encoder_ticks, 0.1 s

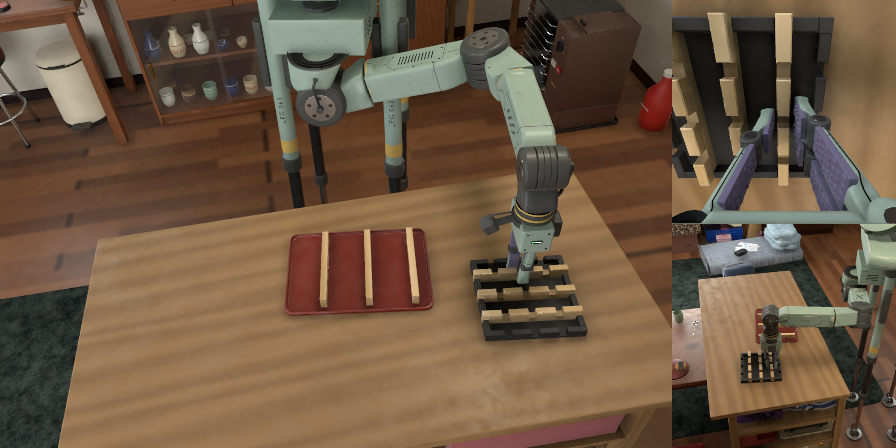R joints -94 106 89 86 74 93 87, 590 428 29, -1 1 -100, -98 -17 1, 20. Torso joints 530. Base. Camera 1330 285 906, -67 -18 -72, -17 98 -8
983,3258,3059,3023,2892,3102,3042,20,530,0,0,2048

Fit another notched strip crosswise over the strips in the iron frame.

985,3269,3049,3015,2882,3114,3045,28,530,0,0,2048
